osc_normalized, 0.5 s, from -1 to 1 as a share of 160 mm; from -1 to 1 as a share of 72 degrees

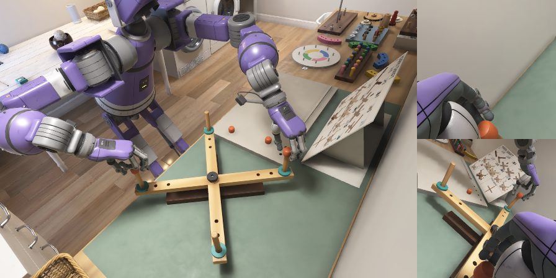R 367 -336 178, 9 8 -99, 63 76 12, 39, tips 15 20 124, 24 73 126, 6 74 125, -10 40 66. L 700 -44 174, 12 -3 -99, -93 34 -12, 38, tips 15 -20 125, 23 -74 125, 7 -73 126, -10 -40 66. Base. Camera 876 -542 736, -49 52 -70, 79 61 -10

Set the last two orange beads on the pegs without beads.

[0.201, 0.260, 0.189, -0.002, 0.009, -0.075, 0.20, 0.000, 0.000, 0.000, 0.000, 0.000, 0.000, 0.000, 0.000, 0.000, 0.000, 0.000, 0.000, -0.184, 0.228, 0.197, 0.005, 0.015, -0.061, 0.20, 0.000, 0.000, 0.000, 0.000, 0.000, 0.000, 0.000, 0.000, 0.000, 0.000, 0.000, 0.000, 0.000, 0.000, 0.000]
